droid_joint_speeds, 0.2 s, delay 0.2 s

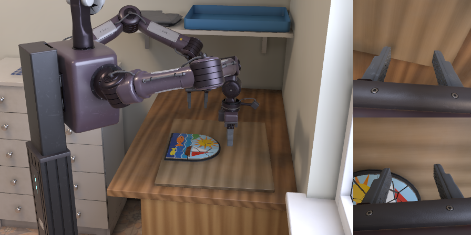R joints 117 51 -123 100 -76 14 -7, 491 -291 108, 0 0 -100, -60 -80 0, 60. L joints 116 2 -134 70 -57 38 -141, 584 52 110, 0 0 -100, -87 50 0, 60. Torso joints 671. Base. Camera -543 -1526 883, 50 77 -39, 84 -54 0

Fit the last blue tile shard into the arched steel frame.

[0.00, 0.00, 0.00, 0.00, 0.00, 0.00, 0.00, 0.45, 0.00, 0.00, 0.00, 0.00, 0.00, 0.00, 0.00, 0.46, 0.000, 0.000, 0.000, 0.00]
